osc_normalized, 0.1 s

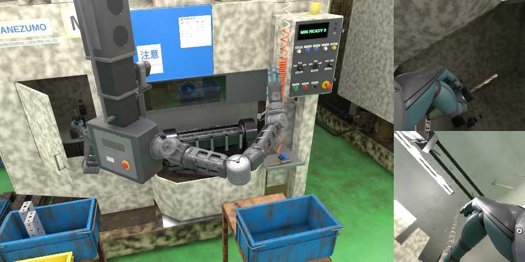R 509 -522 1583, 81 49 33, -29 -16 94, 96, tips 15 -12 123, 21 106 124, 4 106 125, -13 107 122. L 329 877 1134, 74 66 11, 66 -75 2, 21, tips 16 -29 124, 24 -64 125, 7 -65 125, -10 -43 56. Base. Camera -864 -997 2039, 74 50 -46, 53 -84 -5

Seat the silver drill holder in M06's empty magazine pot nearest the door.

[0.000, 0.000, 0.000, 0.000, 0.000, 0.000, -1.00, 0.000, 0.000, 0.000, 0.000, 0.000, 0.000, 0.000, 0.000, 0.000, 0.000, 0.000, 0.000, 0.018, 0.145, 0.014, -0.021, 0.019, 0.009, 0.88, 0.000, 0.000, 0.000, 0.000, 0.000, 0.000, 0.000, 0.000, 0.000, 0.000, 0.000, 0.000, 0.000, 0.000, 0.000]
